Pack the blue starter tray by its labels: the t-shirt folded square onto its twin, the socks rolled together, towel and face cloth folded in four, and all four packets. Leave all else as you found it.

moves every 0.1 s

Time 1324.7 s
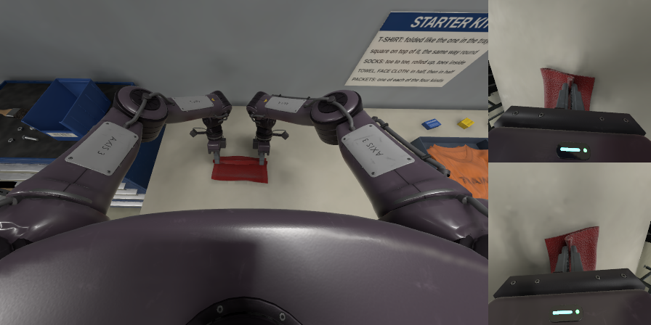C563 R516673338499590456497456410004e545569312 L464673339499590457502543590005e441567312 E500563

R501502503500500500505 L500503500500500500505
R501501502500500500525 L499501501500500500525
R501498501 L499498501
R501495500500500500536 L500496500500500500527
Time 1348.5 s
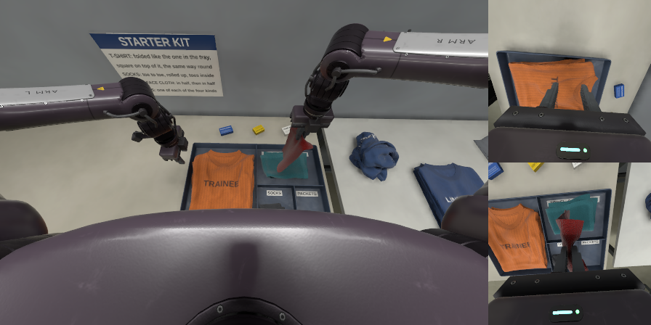C563 R545620337500600500600500499008e602529294 L437640328499600508502492600044e381540285 E500563

R517499502500499500500
R526499503500498500500
R533499504500497500500
R536500504500497499500
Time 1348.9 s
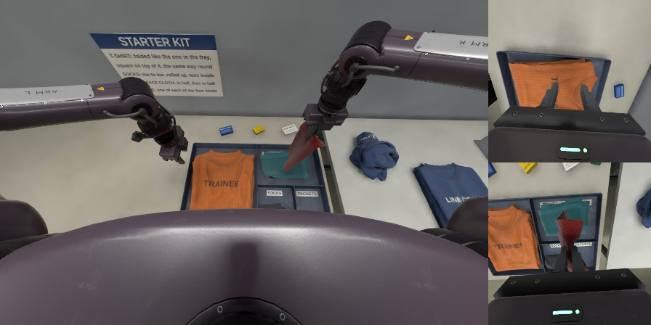C563 R558620340499600500600501502008e607530289 L437640328499600508502492600044e381540285 E500563

R537500504500498499500
R536499503501497500500
R535499503501497500500e509500488
R535499502500497499500
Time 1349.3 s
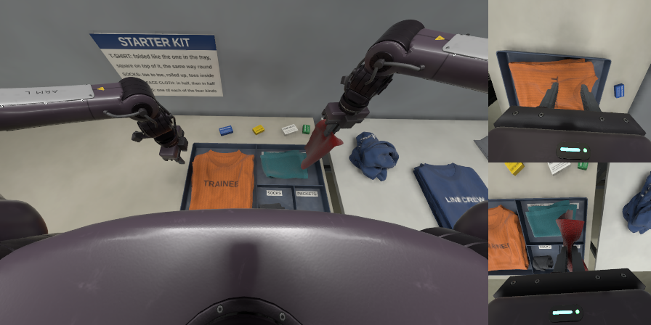C563 R573621342500600500600500506008e612531282 L437640328499600508502492600044e381540285 E500563

R535499502500497499500
R535500502
R536501501500498500500
R536501501500497500500
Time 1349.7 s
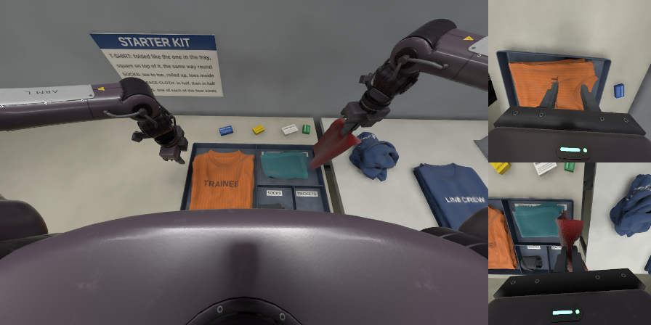C563 R589621343500600500600500509008e616532277 L437640328499600508502492600044e381540285 E500563

R536502500500497499500
R535503499500497499500
R533503499500497500500
R527502499500498500500e501500498
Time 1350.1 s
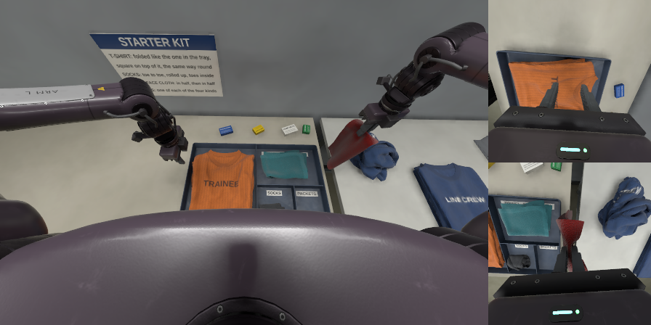C563 R605623343500600500599500513008e618535273 L437640328499600508502492600044e381540285 E500563

R519501499501498499500e499498501
R509500499
R502499498
hold
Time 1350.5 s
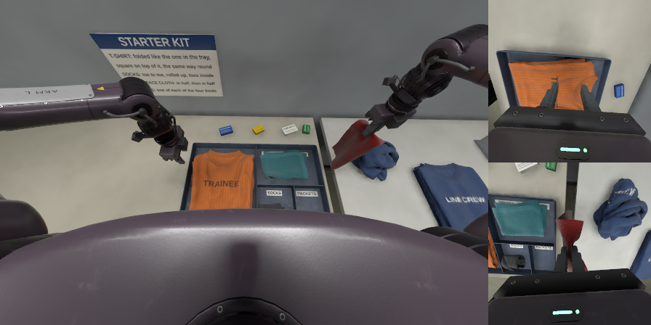C563 R608623343501600501599499514008e619534272 L437640328499600508502492600044e381540285 E500563

hold
hold
hold
hold
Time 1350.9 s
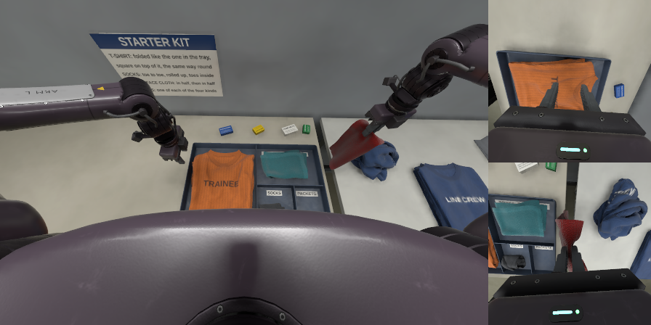C563 R608623343501600501599499514008e619534272 L437640328499600508502492600044e381540285 E500563

R498499499
hold
hold
hold
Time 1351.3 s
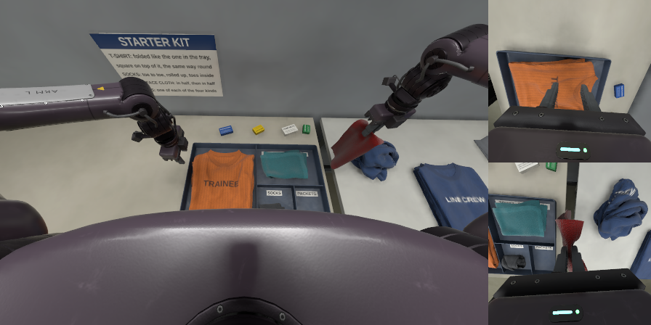C563 R608623344501600501599499514008e619534272 L437640328499600508502492600044e381540285 E500563

hold
R499503498e498504504 L499504499e502505502
R499511498e498512504 L499512499e502512502
R499519499e498519505 L499519499e502520502
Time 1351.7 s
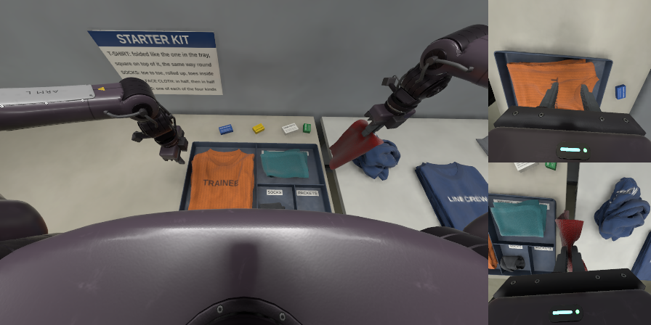C563 R608623344501600500599499514008e619533272 L437640328499600508502492600044e381539286 E500563

R499523499e498521505 L500523499e502522503
R499523499e498520505 L500524499e502521503
R500519499e498518504 L499520499e502519502
R500514498e498517503 L499515498e501518500
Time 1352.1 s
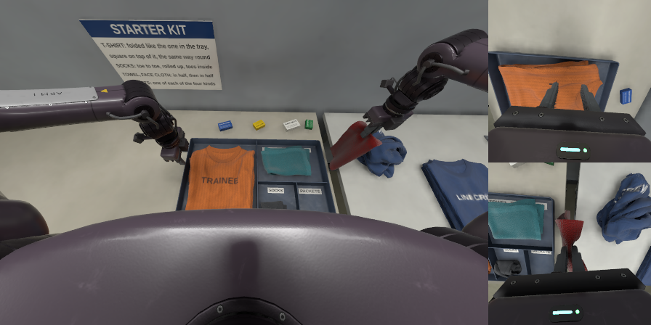C563 R608625343501600500599499514008e619534273 L437641328499600508502492600044e381540286 E500563

R499507498e498513503 L499508498e500514500
hold
hold
hold
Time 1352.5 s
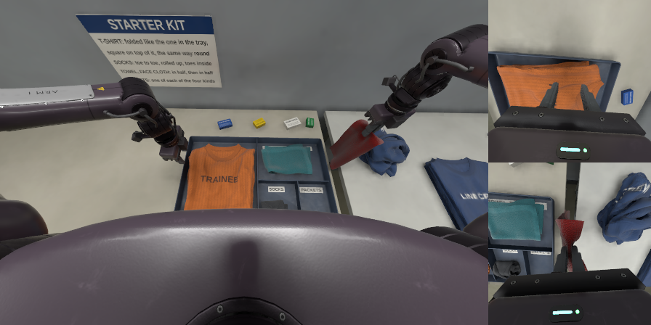C563 R608623344501600501599499514008e619534272 L437640328499600508502492600044e381541285 E500563

hold
L500500499
hold
R496499499
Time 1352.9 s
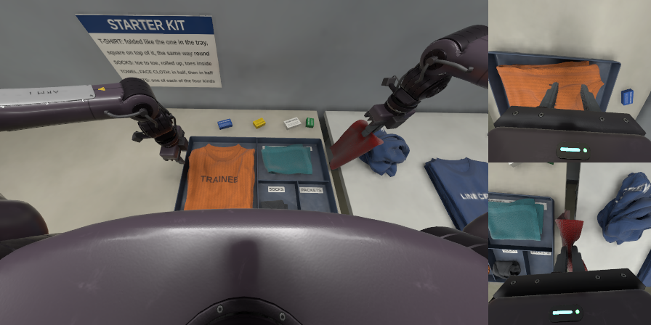C563 R608623343501600500599499514008e619534272 L437640328499600508502492600044e381541285 E500563

R491500499500500501500
R484501499
R479501500500501500500
R476502500500502500500
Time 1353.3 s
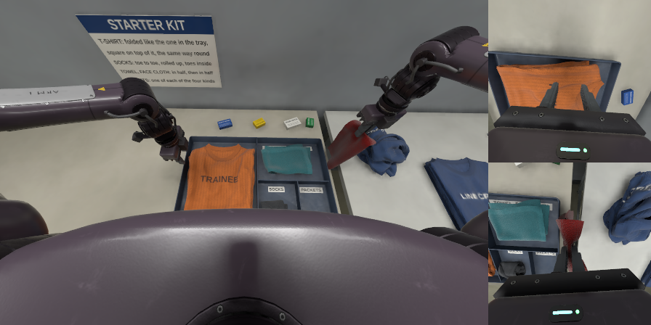C563 R601624344500600500599500513008e618534274 L437640328499600508502492600044e381541286 E500563

R475503500500502500500
R476504500500502500500
R477504500
R477504500500502500500
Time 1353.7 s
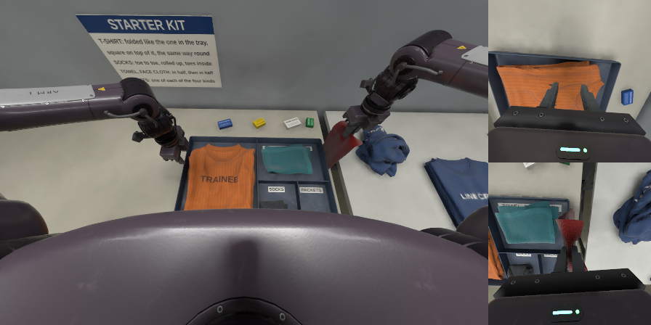C563 R591626344500600500600500510008e616534278 L437640328499600508502492600044e381541285 E500563

R477505500500503500500
R477506501500502499500
R478508501500502499500
R478508500500503499500
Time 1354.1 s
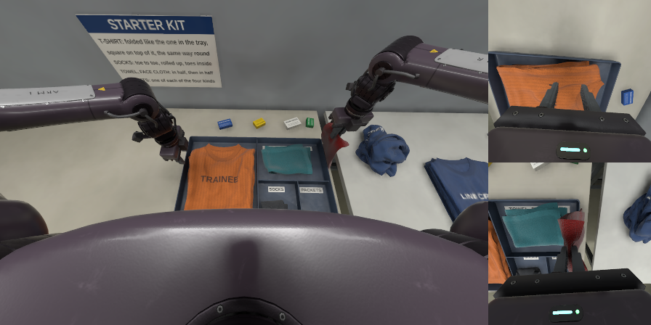C563 R581630345501600500600499506008e613535283 L437640328499600508502492600044e381541285 E500563

R478508499500503499500e488499515
R478508500501503499500
R479509500501502498500
R480510500500502498500
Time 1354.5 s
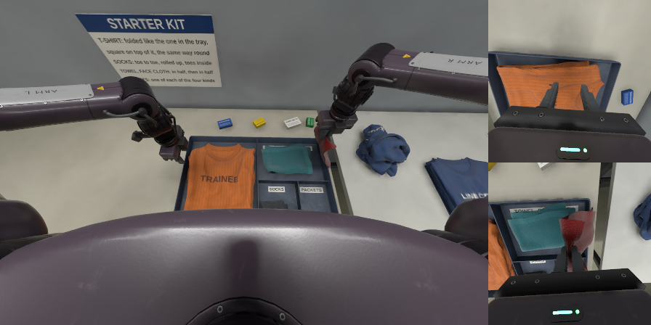C563 R572633345504600500600496503008e609534288 L437639328499600508502492600044e381540285 E500563

R480511500500502498500
R480511500
R480511500501501498500
R481511499501501498500
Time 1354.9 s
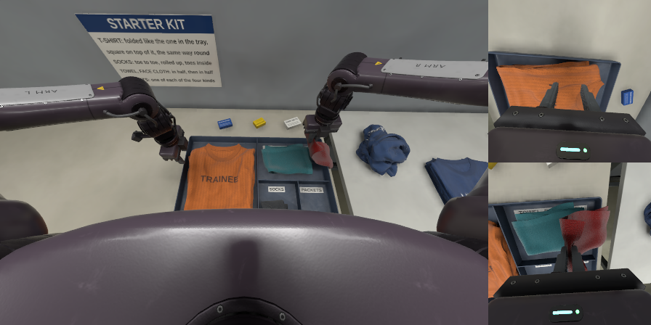C563 R563639346506600501600494501008e603536294 L437640328499600508502492600044e381540285 E500563

R480511499500501498500
R480511499500501498500
R480510500
R480510499501500498500
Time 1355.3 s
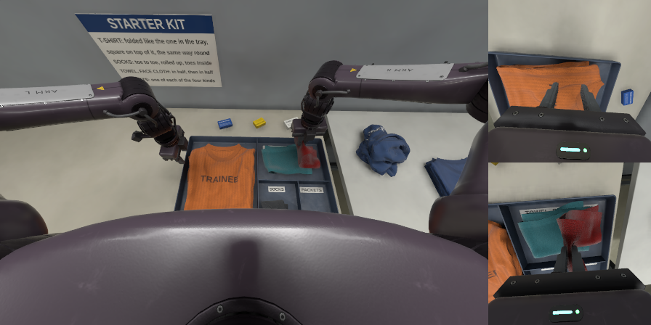C563 R555643346508600500600492500008e597539300 L437640328499600508502492600044e381540285 E500563

R480510499e479505515
R480510499500500498500e479503514
R480509499
R479509498500501498500
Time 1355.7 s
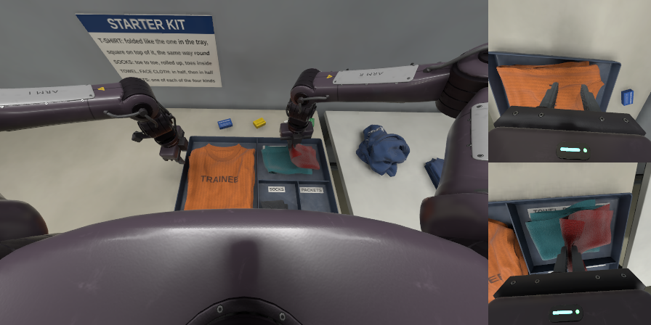C563 R545649346511599500599489500008e589541306 L437640328499600508502492600044e382541285 E500563

R479508499
R479508499501500498500
R479507499
R482505499500500499500
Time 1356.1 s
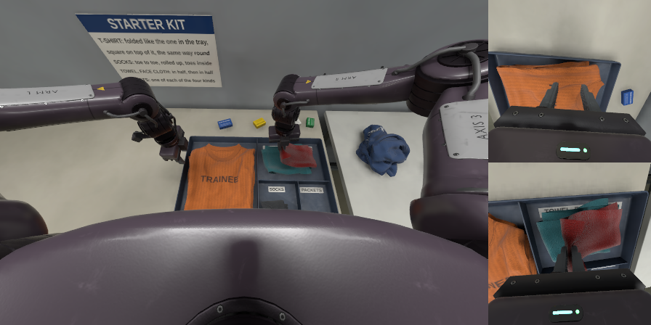C563 R537652346513599501599487500008e580544310 L437640328499600508502492600044e382541285 E500563

R486504499500500499500
R492502499
hold
hold
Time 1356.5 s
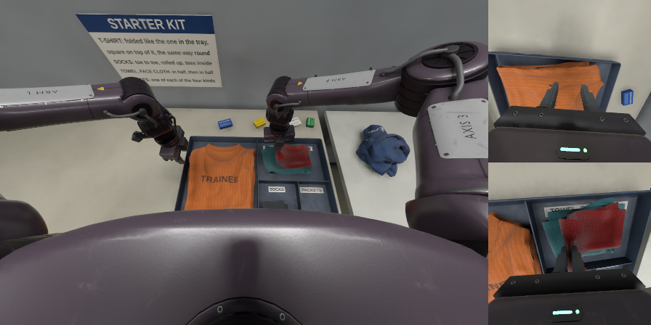C563 R533653346514599501599486500008e577546311 L437640328499600508502492600044e382541285 E500563

hold
hold
hold
R502500500
hold
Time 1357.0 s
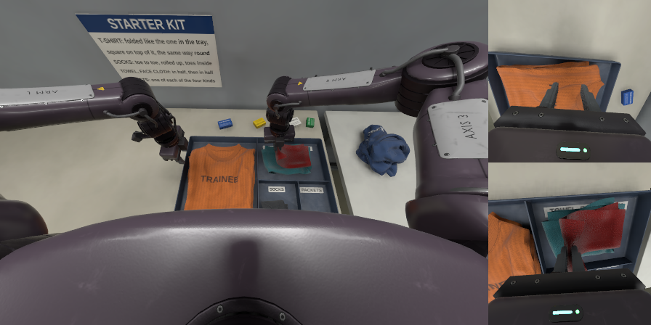C563 R533653346514599501599486500008e577546311 L437640328499600508502492600044e382541285 E500563

R502499499
hold
hold
hold
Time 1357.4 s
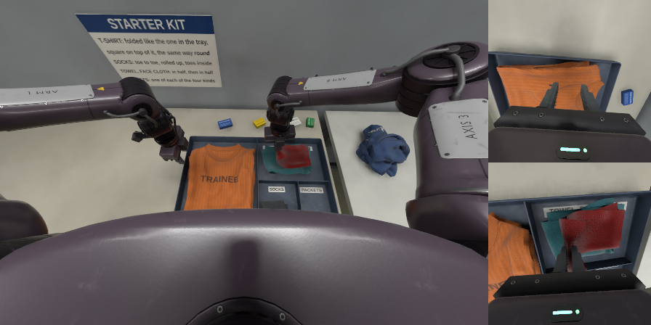C563 R533653346514599501599486500008e577546311 L437640328499600508502492600044e382541285 E500563

R505496498
R510492498500500501500
R516488498500500502500
R520485498500500503500
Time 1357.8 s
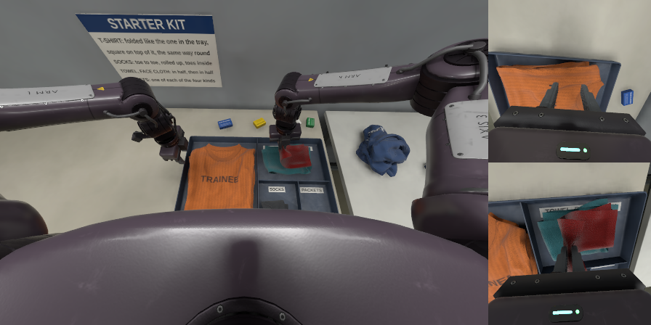C563 R538649346512599501599488500008e582544309 L437640328499600508502492600044e382541285 E500563

R522484497499500503500
R523484498499500503500
R522485498500500503500
R522485498500500502500
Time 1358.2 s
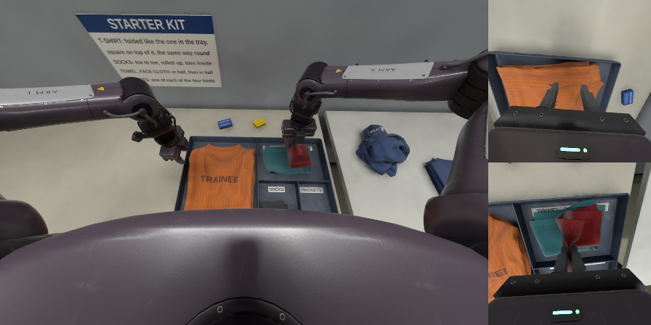C563 R546644345508600501600492500008e592540304 L437640328499600508502492600044e381541285 E500563

R522485498500500502500
R523485498500501503500e517491486
R523486498499501503500
R523486498499500502500
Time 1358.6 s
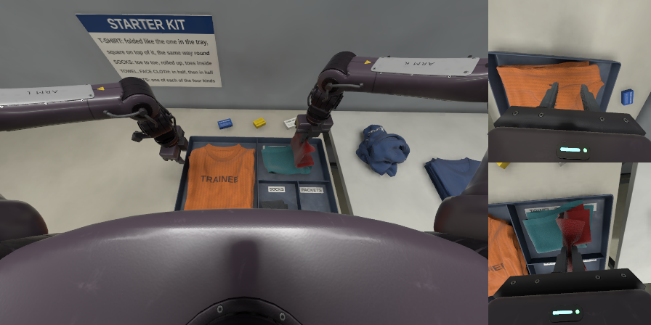C563 R557637345504600500600496500008e600536297 L437640328499600508502492600044e381541285 E500563

R523486498500500502500
R523485498500500502500
R525485497500500502500
R527485498
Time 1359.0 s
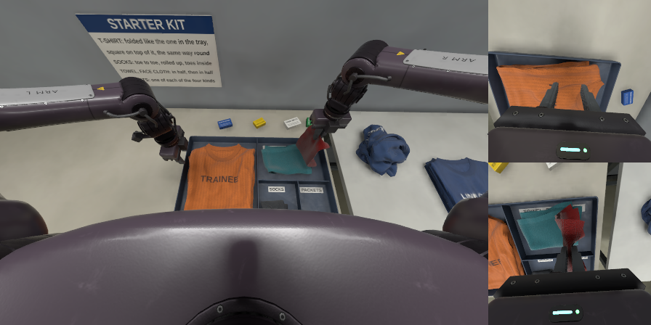C563 R568630345501600500600499500008e607534290 L437640328499600508502492600044e381541285 E500563

R525485497500500501500
R520483498
R511480497500500501500
R501476497
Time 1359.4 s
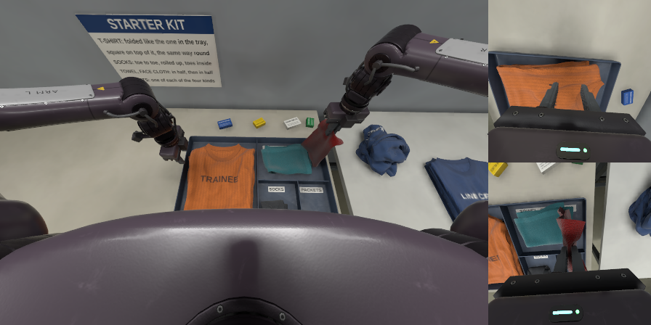C563 R575623344500600500600500500008e612533284 L437640328499600508502492600044e381541285 E500563

R494476497
R490478497e494490504
R485485498e491488507
R480492498500499500500e489489510
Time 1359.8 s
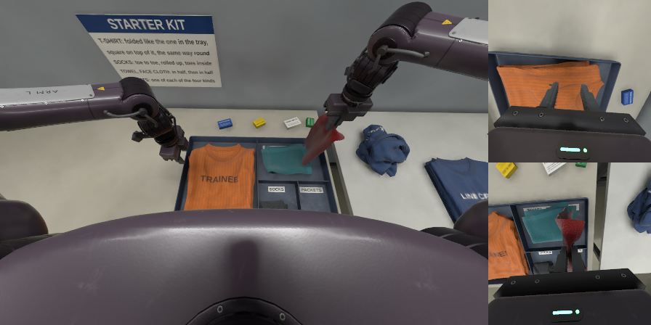C563 R570615344500600500600500500008e611529284 L437640328499600508502492600044e381541285 E500563

R475495499500498501500e486489512
R472495499500498501500e484490514
R470496499500498500500
R468497499500498501500
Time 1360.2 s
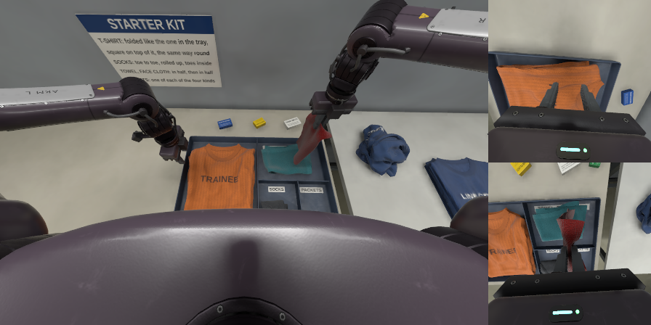C563 R558613344500600500600500503008e605524288 L437640328499600508502492600044e381541285 E500563

R469499499500498501500
R471499500
R472499499500498501500
R473499499
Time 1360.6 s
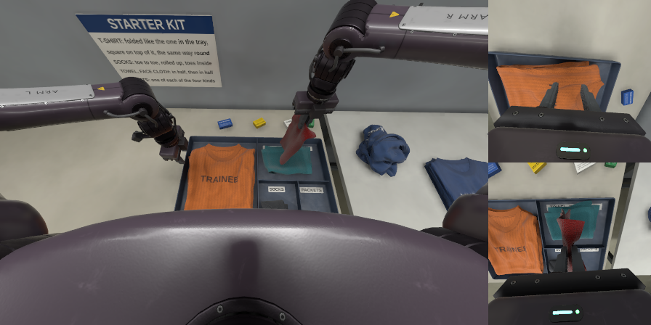C563 R545613344499600499600501506008e599524294 L437640328499600508502492600044e381541285 E500563

R474500499500498500500
R474500499e478496514
R473500498e477492512
R473500499501498501500e476492511
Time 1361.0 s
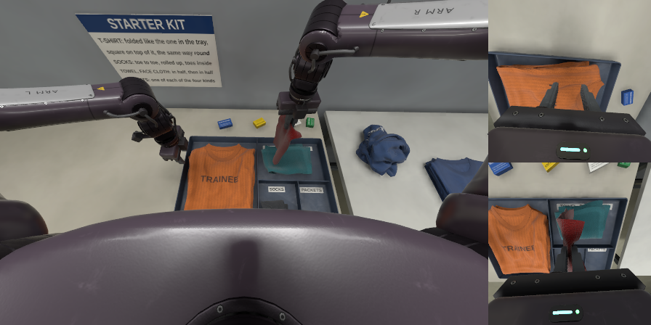C563 R535613344500600499600500507008e590522300 L437640328499600508502492600044e381541285 E500563

R474501499e477495511
R475501499500498501500
R480501499
R486501499500499500500
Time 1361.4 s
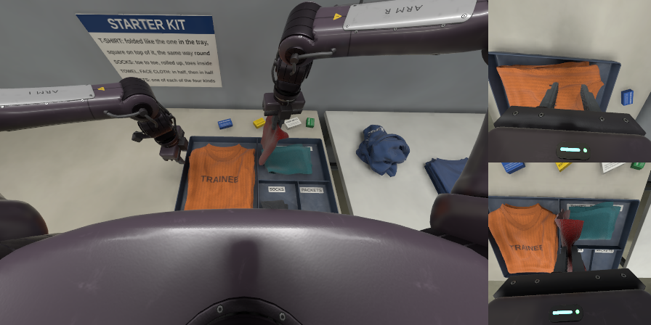C563 R523614344499600499600501509008e583520303 L437640328499600508502492600044e382541285 E500563

R493500499
hold
hold
hold
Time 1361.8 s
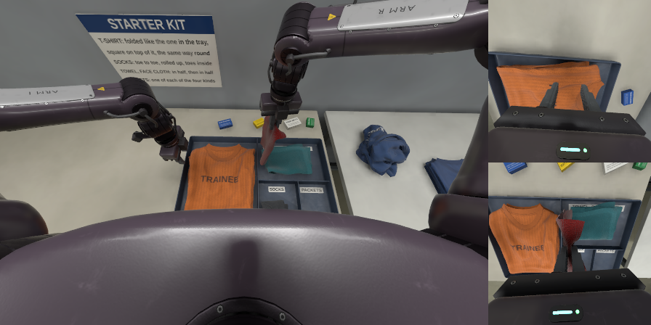C563 R522614344499600500600501510008e581521304 L437640328499600508502492600044e382541285 E500563

hold
hold
hold
hold
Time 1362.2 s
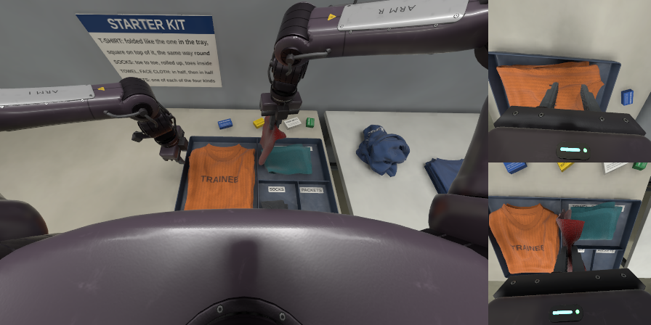C563 R522614344499600500600501510008e581521304 L437640328499600508502492600044e382541285 E500563

hold
hold
hold
hold
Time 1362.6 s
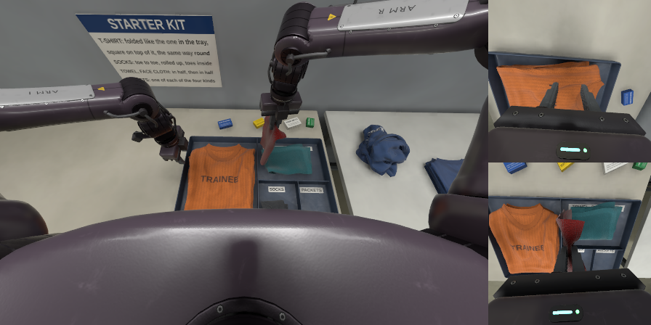C563 R522614344499600500600501510008e581521304 L437640328499600508502492600044e382541285 E500563

hold
hold
hold
hold
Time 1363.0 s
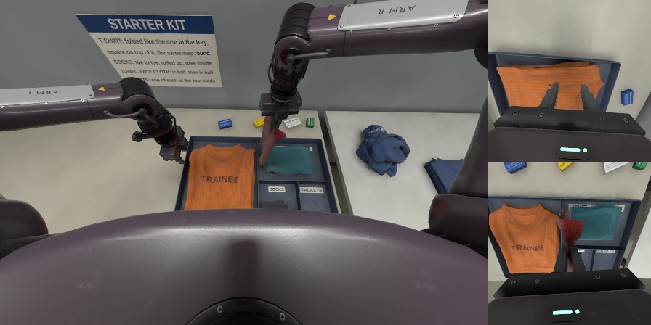C563 R522614344499600500600501510008e581521304 L437640328499600508502492600044e382541285 E500563

hold
hold
hold
hold
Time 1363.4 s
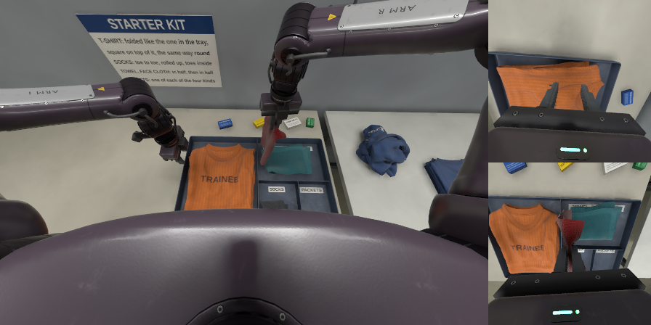C563 R522614344499600500600501510008e581521304 L437640328499600508502492600044e382541285 E500563

R500505499
R501511500
R501516500
R501518501
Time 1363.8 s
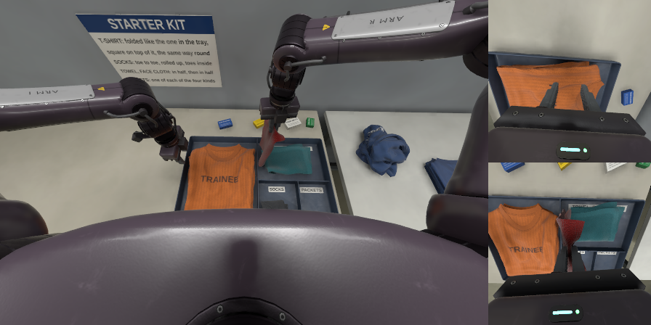C563 R522620344500600499600500510008e580523305 L437640328499600508502492600044e382541285 E500563

R504515500
R509510499500501501500
R517507498500501502500
R523505498500501502500
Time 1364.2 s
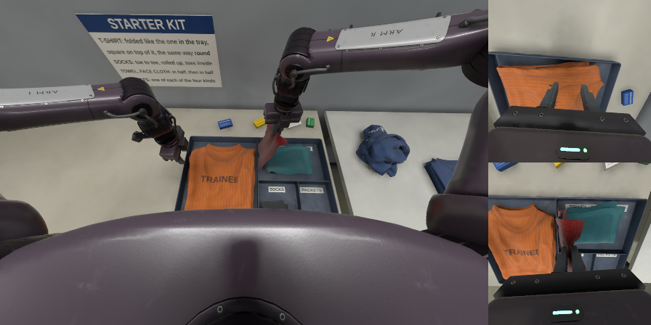C563 R527625344498600499600502508008e584526305 L437640328499600508502492600044e382541285 E500563

R525505498500501502500
R523506499500502502500
R521508499500502502500
R519509498500501502500
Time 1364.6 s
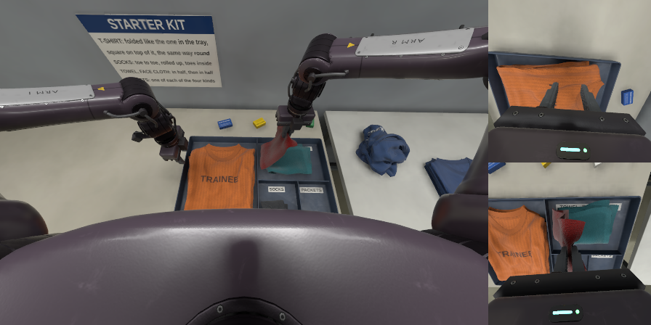C563 R536628345495600499600505506008e591528302 L437640328499600508502492600044e381541285 E500563

R518510497500501502500e511504494
R517511497500502502500
R517512498500502503500
R518512498
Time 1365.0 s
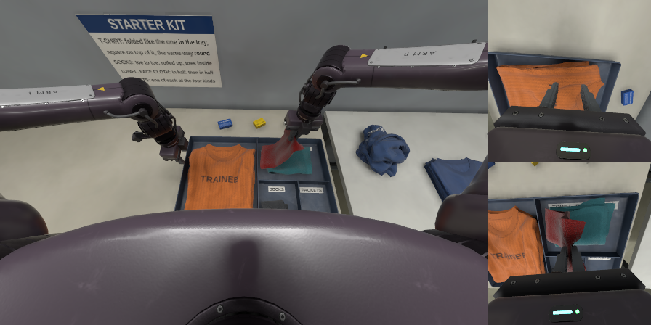C563 R544634344492600499600508503008e597531298 L437640328499600508502492600044e382541285 E500563

R518512498500502502500e511512494
R517511498500502502500e512517494
R516512498500501502500
R517512499500501502500
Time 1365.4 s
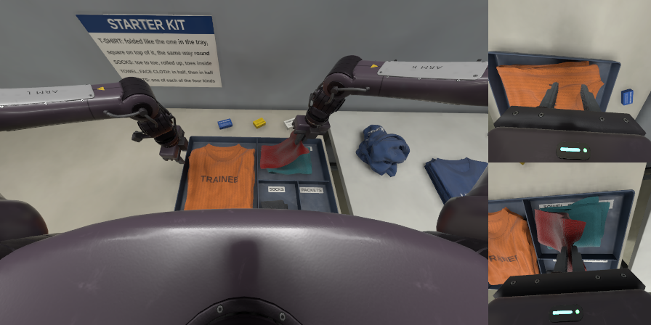C563 R551639344490599499599510502008e603536295 L437640328499600508502492600044e381541285 E500563

R517512499500502502500
R517512498
R516512498500501502500
R516511499
